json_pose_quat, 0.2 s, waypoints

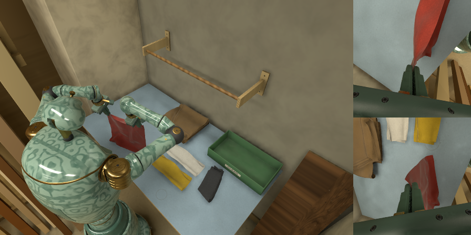R 423 -64 252, 24 0 -97, -97 1 -24, 2. L 420 173 252, 25 1 -97, -97 0 -25, 3. Base. Camera -227 -674 1158, 62 34 -70, 46 -89 -2
{"right": {"position": [0.423, -0.064, 0.252], "rotation": [0.088, -0.699, 0.704, -0.086], "gripper": 0.002}, "left": {"position": [0.420, 0.173, 0.252], "rotation": [0.091, -0.702, 0.702, -0.084], "gripper": 0.003}, "base": [0.000, 0.000, 0.000]}

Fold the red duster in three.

{"right": {"position": [0.441, -0.065, 0.238], "rotation": [0.098, -0.698, 0.702, -0.100]}, "left": {"position": [0.439, 0.173, 0.236], "rotation": [0.104, -0.703, 0.697, -0.095]}}
